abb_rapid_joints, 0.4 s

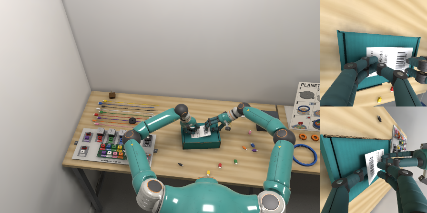R joints 105 43 -103 63 -15 59 91, 567 -9 106, -16 74 -66, -10 65 75, 19, tips 0 -21 146, 12 16 147, -12 15 146. L joints 83 49 -57 90 -96 78 -25, 552 79 85, 14 -31 -94, 12 -94 32, 0, tips 0 3 143, 12 1 144, -12 2 144. Torso joints 460. Base. Camera -396 105 1406, 64 11 -76, 13 -99 -3
T_ROB_R: MoveAbsJ [105.2,43.4,-103.4,62.6,-15.1,58.9,91.0], vmax, fine, tool0;
T_ROB_R: g_MoveTo 19.2;
T_ROB_R: Set_thumb [0.0,-20.8,146.4];
T_ROB_R: Set_index [11.5,15.6,146.6];
T_ROB_R: Set_middle [-11.5,15.4,146.1];
T_ROB_L: MoveAbsJ [83.3,48.6,-57.3,90.4,-95.8,77.6,-24.6], vmax, fine, tool0;
T_ROB_L: g_MoveTo 0.0;
T_ROB_L: Set_thumb [0.0,3.1,142.9];
T_ROB_L: Set_index [11.5,1.4,144.2];
T_ROB_L: Set_middle [-11.5,1.6,143.7];
Set_torso [459.8];
Set_base [0.0,0.0,0.0];

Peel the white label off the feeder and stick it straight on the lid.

T_ROB_R: MoveAbsJ [104.7,45.5,-103.3,61.4,-15.4,61.4,89.6], vmax, fine, tool0;
T_ROB_R: g_MoveTo 18.6;
T_ROB_R: Set_thumb [0.0,-19.0,145.3];
T_ROB_R: Set_index [11.5,15.8,146.3];
T_ROB_R: Set_middle [-11.5,15.6,146.0];
T_ROB_L: MoveAbsJ [82.9,48.6,-57.7,90.2,-96.1,77.6,-24.8], vmax, fine, tool0;
T_ROB_L: Set_thumb [0.0,-22.3,126.1];
T_ROB_L: Set_index [11.5,19.2,133.0];
T_ROB_L: Set_middle [-11.5,18.9,133.0];
Set_base [0.0,-0.2,0.0];
